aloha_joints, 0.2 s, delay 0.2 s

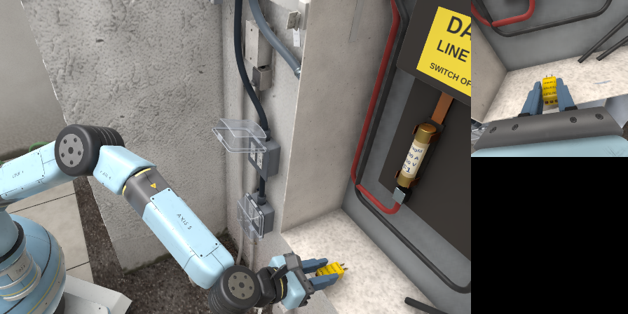R joints -17 57 -45 66 -60 -64 -104, 1144 75 1069, 72 63 -27, 66 -75 0, 29. Camera 1093 -384 1748, -24 72 -65, 95 32 0
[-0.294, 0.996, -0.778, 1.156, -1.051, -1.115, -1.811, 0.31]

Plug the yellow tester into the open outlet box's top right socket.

[-0.294, 0.994, -0.779, 1.153, -1.054, -1.113, -1.807, 0.01]
